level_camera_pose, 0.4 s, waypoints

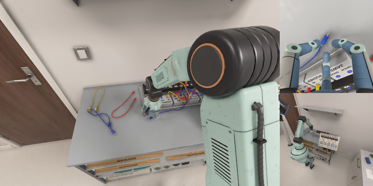R 70 616 400, 0 100 1, -49 -1 87, 27, tips 0 -22 146, 19 11 146, -19 11 146. Base. Camera 1523, 0 74 68, 100 0 0
R517654350500600501451499587027t500500500i500500500m500500500 B500500500

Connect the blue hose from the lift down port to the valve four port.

R518663350500600501451499587024t500501501i499499500m501500500
